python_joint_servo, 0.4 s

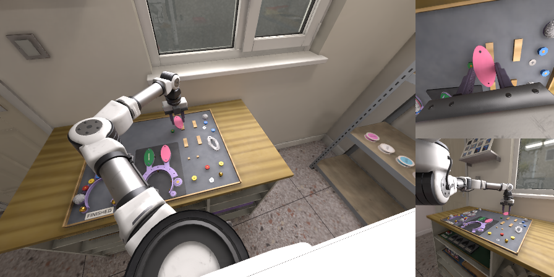R joints -36 95 95 77 84 86 134, 848 -23 70, 0 0 -100, 10 -100 0, 44. Torso joints 610. Base. Camera 245 -21 598, 63 -17 -75, -26 -96 0
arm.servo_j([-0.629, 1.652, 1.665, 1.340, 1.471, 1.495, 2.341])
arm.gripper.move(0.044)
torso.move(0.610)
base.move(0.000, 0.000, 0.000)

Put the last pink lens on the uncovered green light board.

arm.servo_j([-0.893, 1.663, 1.638, 1.621, 1.478, 1.491, 2.368])
arm.gripper.move(0.035)
